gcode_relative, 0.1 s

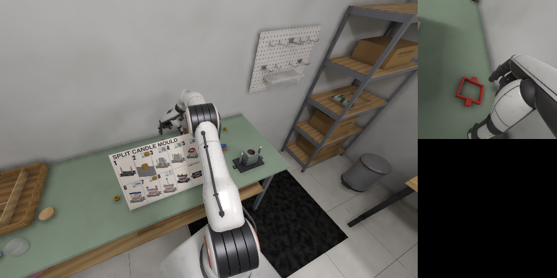R 792 -156 101, -1 -2 -100, 70 71 -2, 87, tips 22 -7 176, 22 140 178, 9 62 106, -14 57 94, -31 56 85. Base. Head -36 45. Camera 5 123 842, 57 -42 -70, -59 -81 1

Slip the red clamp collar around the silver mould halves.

G91 G1 X4.1 Y6.4 Z-7.3 A0.0 B-0.1 C2.9 S86.5
M100 (base) 0.3 -0.1 0.0
